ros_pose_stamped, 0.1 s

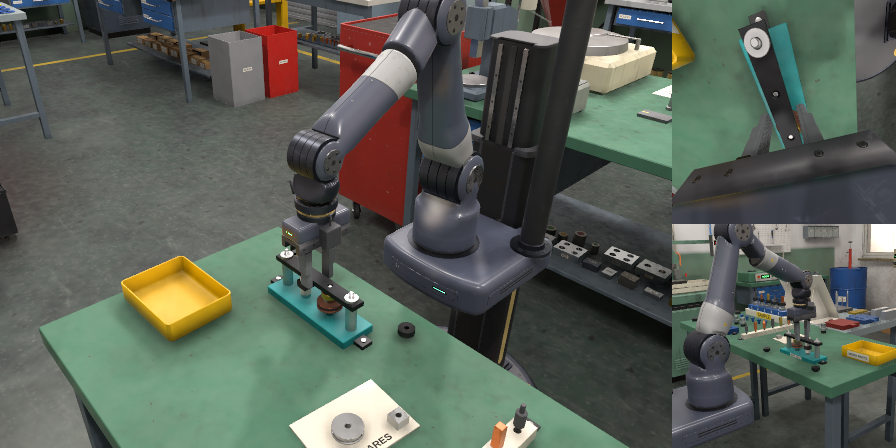R 478 43 900, 0 0 -100, -100 0 0, 36. Base. Camera 999 660 1475, -58 -64 -51, -74 67 1
pose: {position: {x: 0.4784, y: 0.0425, z: 0.9000}, orientation: {x: -0.706, y: 0.708, z: 0.001, w: 0.001}}
gripper: {position: 0.0363}
base: {forward: 0.0000, left: 0.0000, turn_left: 0.000}

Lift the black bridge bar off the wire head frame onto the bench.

pose: {position: {x: 0.4789, y: 0.0430, z: 0.8995}, orientation: {x: -0.706, y: 0.708, z: 0.001, w: 0.001}}
gripper: {position: 0.0003}
